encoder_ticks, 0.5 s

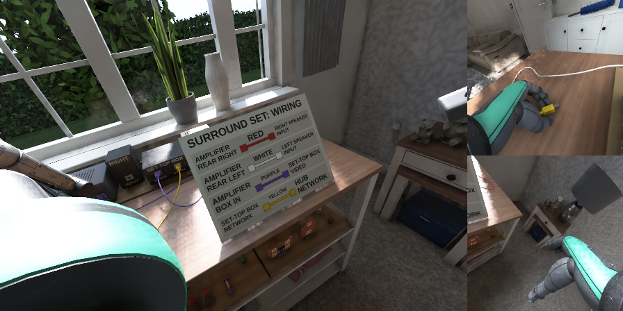R joints 71 17 -42 111 29 -114 51, 535 -41 198, 0 1 -100, 100 0 0, 96, tips 15 -12 123, 21 106 124, 4 106 125, -13 107 122, -28 104 102. L joints 32 121 -96 87 -72 67 -1, -67 711 17, -28 32 -91, 85 52 -8, 22, tips 15 -28 124, 24 -65 125, 7 -65 125, -10 -40 66, -22 -39 59. Torso joints 165. Base. Head 46 25. Camera 166 66 465, 52 65 -55, 70 -70 -16
2857,2240,1566,3316,2376,757,2626,96,15,-12,123,21,106,124,4,106,125,-13,107,122,-28,104,102,2411,3426,957,3043,1224,2805,2035,22,15,-28,124,24,-65,125,7,-65,125,-10,-40,66,-22,-39,59,165,0,0,2048,2571,2329

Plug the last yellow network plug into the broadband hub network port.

2857,2240,1566,3316,2376,757,2626,96,15,-12,123,21,106,124,4,106,125,-13,107,122,-28,104,102,2410,3426,954,3045,1225,2801,2036,5,16,-42,120,23,-59,123,6,-60,123,-10,-40,63,-21,-40,57,165,0,0,2048,2571,2330
